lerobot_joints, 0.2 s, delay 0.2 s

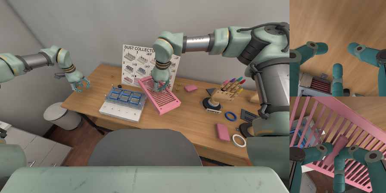R joints 104 24 -104 103 -108 95 20, 475 -76 183, 0 0 -100, -89 -46 0, 7, tips 0 -17 145, 5 7 143, -6 7 142. L joints 100 51 -118 74 -105 84 40, 565 429 99, 4 3 -100, 72 69 5, 37, tips 0 27 147, 23 -13 147, -23 -13 147. Torso joints 343. Base. Head 0 52. Camera 102 1 591, 61 0 -79, 0 -100 0
{"right_j1.pos": 104.1, "right_j2.pos": 23.9, "right_j3.pos": -103.5, "right_j4.pos": 102.8, "right_j5.pos": -107.8, "right_j6.pos": 95.4, "right_j7.pos": 20.3, "right_grip.pos": 5, "right_thumb_x.pos": 0.0, "right_thumb_y.pos": -16.6, "right_thumb_z.pos": 145.4, "right_index_x.pos": 5.1, "right_index_y.pos": 7.2, "right_index_z.pos": 142.5, "right_middle_x.pos": -6.1, "right_middle_y.pos": 7.1, "right_middle_z.pos": 142.2, "left_j1.pos": 99.8, "left_j2.pos": 51.0, "left_j3.pos": -118.0, "left_j4.pos": 74.0, "left_j5.pos": -104.7, "left_j6.pos": 83.8, "left_j7.pos": 40.1, "left_grip.pos": 26, "left_thumb_x.pos": 0.0, "left_thumb_y.pos": 26.7, "left_thumb_z.pos": 146.9, "left_index_x.pos": 22.8, "left_index_y.pos": -13.1, "left_index_z.pos": 146.8, "left_middle_x.pos": -22.6, "left_middle_y.pos": -13.1, "left_middle_z.pos": 146.6, "t1.pos": 343.3, "forward.pos": 0.0, "left.pos": 0.0, "turn_left.pos": 0.0, "pan.pos": 0.0, "tilt.pos": 51.9}

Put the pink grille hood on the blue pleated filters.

{"right_j1.pos": 105.6, "right_j2.pos": 10.2, "right_j3.pos": -102.9, "right_j4.pos": 88.5, "right_j5.pos": -103.4, "right_j6.pos": 96.2, "right_j7.pos": -2.6, "right_grip.pos": 10, "right_thumb_x.pos": 0.0, "right_thumb_y.pos": 11.9, "right_thumb_z.pos": 126.9, "right_index_x.pos": -7.9, "right_index_y.pos": -12.8, "right_index_z.pos": 128.5, "right_middle_x.pos": 7.4, "right_middle_y.pos": -16.4, "right_middle_z.pos": 125.7, "left_j1.pos": 94.7, "left_j2.pos": 51.3, "left_j3.pos": -116.3, "left_j4.pos": 57.9, "left_j5.pos": -102.0, "left_j6.pos": 82.6, "left_j7.pos": 42.0, "left_grip.pos": 26, "left_thumb_x.pos": 0.0, "left_thumb_y.pos": 26.7, "left_thumb_z.pos": 146.9, "left_index_x.pos": 22.2, "left_index_y.pos": -13.2, "left_index_z.pos": 146.8, "left_middle_x.pos": -22.5, "left_middle_y.pos": -12.9, "left_middle_z.pos": 145.9, "t1.pos": 343.3, "forward.pos": 0.0, "left.pos": 0.0, "turn_left.pos": 0.0, "pan.pos": -0.1, "tilt.pos": 51.9}
